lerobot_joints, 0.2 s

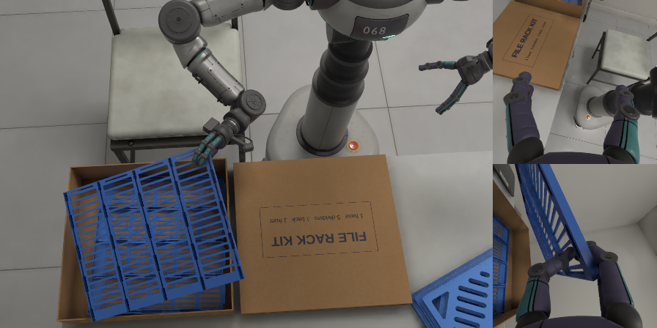R joints 75 78 77 121 -32 90 -67, 379 -385 229, 77 -59 23, -19 14 97, 0, tips 0 -4 94, 8 4 97, -8 3 97. L joints 125 69 69 133 128 44 -116, 260 87 253, 11 -76 -64, -98 -18 4, 83, tips 0 50 96, 8 -49 97, -8 -49 97. Torso joints 260. Camera 737 -312 1087, -37 2 -93, 6 100 0
{"right_j1.pos": 75.4, "right_j2.pos": 78.3, "right_j3.pos": 76.9, "right_j4.pos": 121.3, "right_j5.pos": -32.3, "right_j6.pos": 89.8, "right_j7.pos": -67.3, "right_grip.pos": 0, "right_thumb_x.pos": 0.0, "right_thumb_y.pos": -3.9, "right_thumb_z.pos": 93.8, "right_index_x.pos": 7.6, "right_index_y.pos": 3.5, "right_index_z.pos": 96.6, "right_middle_x.pos": -7.6, "right_middle_y.pos": 3.3, "right_middle_z.pos": 97.0, "left_j1.pos": 124.5, "left_j2.pos": 69.3, "left_j3.pos": 68.7, "left_j4.pos": 133.3, "left_j5.pos": 127.9, "left_j6.pos": 44.2, "left_j7.pos": -116.2, "left_grip.pos": 100, "left_thumb_x.pos": 0.0, "left_thumb_y.pos": 50.0, "left_thumb_z.pos": 96.0, "left_index_x.pos": 7.6, "left_index_y.pos": -49.4, "left_index_z.pos": 96.7, "left_middle_x.pos": -7.6, "left_middle_y.pos": -49.4, "left_middle_z.pos": 96.7, "t1.pos": 260.2}

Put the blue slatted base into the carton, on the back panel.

{"right_j1.pos": 76.0, "right_j2.pos": 71.0, "right_j3.pos": 77.9, "right_j4.pos": 114.2, "right_j5.pos": -27.2, "right_j6.pos": 96.8, "right_j7.pos": -69.6, "right_grip.pos": 0, "right_thumb_x.pos": 0.0, "right_thumb_y.pos": 14.3, "right_thumb_z.pos": 82.6, "right_index_x.pos": 7.6, "right_index_y.pos": -19.3, "right_index_z.pos": 79.6, "right_middle_x.pos": -7.6, "right_middle_y.pos": -19.5, "right_middle_z.pos": 81.1, "left_j1.pos": 124.5, "left_j2.pos": 69.3, "left_j3.pos": 68.7, "left_j4.pos": 133.3, "left_j5.pos": 127.9, "left_j6.pos": 44.1, "left_j7.pos": -116.3, "left_grip.pos": 100, "left_thumb_x.pos": 0.0, "left_thumb_y.pos": 50.0, "left_thumb_z.pos": 96.0, "left_index_x.pos": 7.6, "left_index_y.pos": -49.4, "left_index_z.pos": 96.7, "left_middle_x.pos": -7.6, "left_middle_y.pos": -49.4, "left_middle_z.pos": 96.7, "t1.pos": 260.4}
